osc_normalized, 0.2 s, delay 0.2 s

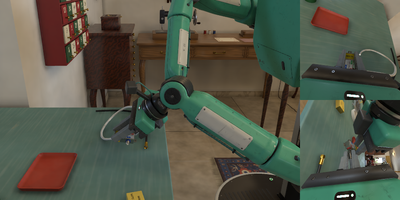R 686 231 71, 69 64 -33, 30 16 94, 11. L 733 263 78, 71 -28 -65, -17 -96 23, 24. Camera 731 940 453, -12 -92 -38, -99 13 0

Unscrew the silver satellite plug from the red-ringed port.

[-0.001, -0.002, 0.002, -0.007, -0.003, 0.006, 0.63, 0.000, 0.000, 0.000, 0.000, 0.000, 0.000, 0.99]
